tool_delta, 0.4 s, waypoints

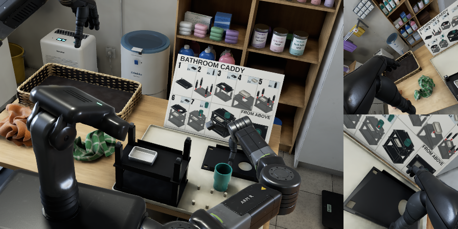R 282 941 1054, 0 100 0, 29 0 96, 96, tips 15 -36 107, 21 129 107, 4 128 109, -13 127 107, -30 121 88. L -202 472 985, 0 100 0, -23 0 -97, 96, tips 15 12 123, 21 -106 124, 4 -106 125, -13 -107 122, -28 -104 102. Base. Camera 996, 4 59 80, 100 -6 0

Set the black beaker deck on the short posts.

R500498527500500500500t500503503i500498501m500499501r501499502l501501499 L500500500500500500500 B500500500
